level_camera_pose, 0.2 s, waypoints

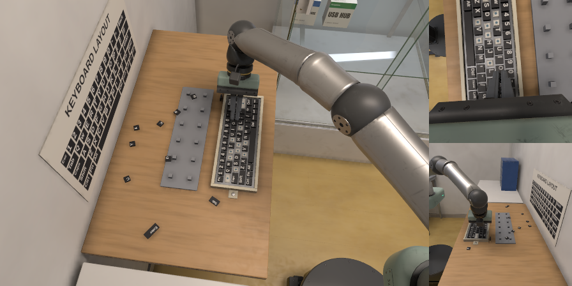R 54 770 531, -6 89 -46, -99 0 13, 3. Base. Camera 1652, -1 87 49, 100 1 0
R513692383494589454401500513003 B500500500

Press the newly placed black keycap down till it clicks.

R510689382491588453402500519015
